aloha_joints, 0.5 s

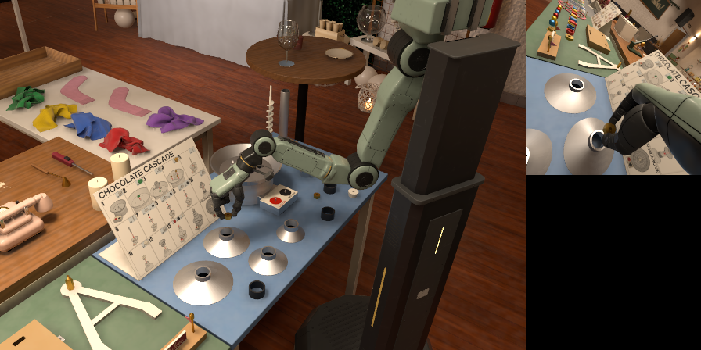R joints -68 8 109 8 -80 -12, 230 511 132, -1 0 -100, 15 99 0, 11, tips 20 33 149, 21 72 150, 8 54 76, -13 51 67. Torso joints 728. Base. Camera -892 995 1113, 73 -40 -56, -46 -89 3
[-1.193, 0.135, 1.894, 0.147, -1.398, -0.207, 0.10, 0.020, 0.033, 0.149, 0.021, 0.072, 0.150, 0.008, 0.054, 0.076, -0.013, 0.051, 0.067, 0.728, 0.000, 0.000, 0.000]

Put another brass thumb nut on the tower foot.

[-0.896, 0.245, 1.847, 0.377, -1.556, -0.552, 0.00, 0.020, 0.043, 0.146, 0.023, 0.061, 0.147, 0.008, 0.053, 0.076, -0.013, 0.051, 0.067, 0.728, 0.000, 0.000, 0.000]
